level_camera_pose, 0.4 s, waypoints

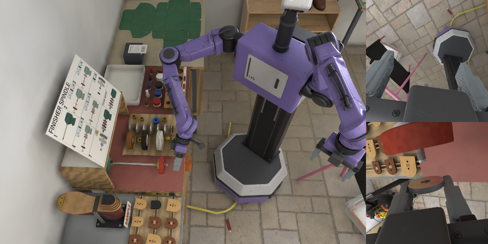R -74 1245 636, -24 85 -47, 6 50 86, 47. L 420 854 422, 0 100 0, -73 0 69, 94. Camera 1347, -3 82 57, 100 4 0
R482811409476585453506550586047 L605714356500600500427500569094

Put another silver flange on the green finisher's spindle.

R477812409472583452502550586036 L605714355500600500427500569094
